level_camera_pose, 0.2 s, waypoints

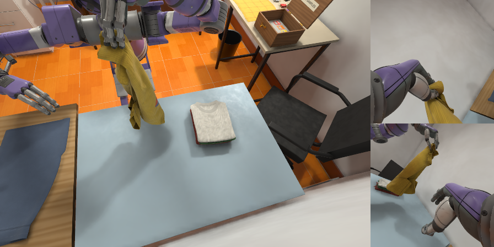R -434 496 328, 52 82 -24, 74 -57 -35, 70, tips 15 5 124, 21 89 125, 4 89 125, -12 89 122. L -156 257 349, -25 71 -66, 24 71 67, 4, tips 16 -33 125, 21 -52 126, 3 -52 126, -13 -47 122. Base. Camera 758, 3 88 48, 100 -4 0
R392624332552582476574443465070t500500500i500500500m500500500r500500500 L461564337475571434524571567004t500500500i500500500m500500500r500500500 B500500500

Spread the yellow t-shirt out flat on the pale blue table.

R392624332552582476574443465069m501501500 L461564337475571434524571567000t500485496i499510496m501504498r500501500
